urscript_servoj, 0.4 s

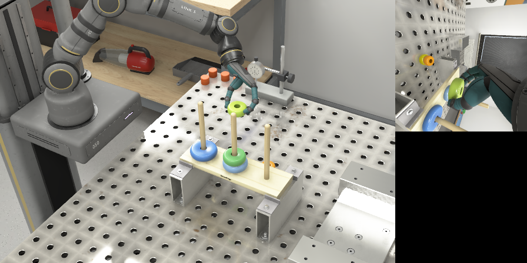R joints -41 33 -9 85 -58 61 46, 548 137 201, 1 -71 -71, 100 2 0, 45, tips 12 10 104, 18 68 105, 3 67 105. Torso joints 586. Base. Camera 1154 -917 1114, -45 63 -63, 84 53 -6
servoj([-0.7155, 0.5726, -0.1620, 1.4918, -1.0155, 1.0681, 0.8107])
rq_move(111)
set_thumb([0.012, 0.010, 0.104])
set_index([0.018, 0.068, 0.105])
set_middle([0.003, 0.067, 0.105])
set_torso([0.586])
set_base([0.000, 0.000, 0.0000])

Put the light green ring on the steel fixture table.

servoj([-0.7158, 0.9309, -0.1794, 1.3094, -0.9499, 1.1355, 1.0594])
rq_move(159)
set_thumb([0.012, 0.024, 0.102])
set_index([0.018, 0.059, 0.104])
set_middle([0.003, 0.062, 0.104])
